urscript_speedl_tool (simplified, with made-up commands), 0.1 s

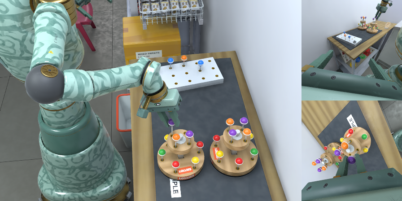R 15 897 735, 32 94 -10, -90 34 26, 22. L -274 896 1390, 71 35 -61, -69 22 -69, 110. Base. Camera 1095, -4 73 68, 100 6 0

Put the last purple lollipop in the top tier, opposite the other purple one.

right: speedl(in_tool([-0.002, 0.015, 0.045, 0.03, 0.05, -0.02]), a=5)
right: rq_move(212)
left: speedl(in_tool([0.000, 0.000, 0.000, 0.00, 0.00, 0.00]), a=5)
left: rq_move(0)
set_base([0.000, 0.000, 0.00])
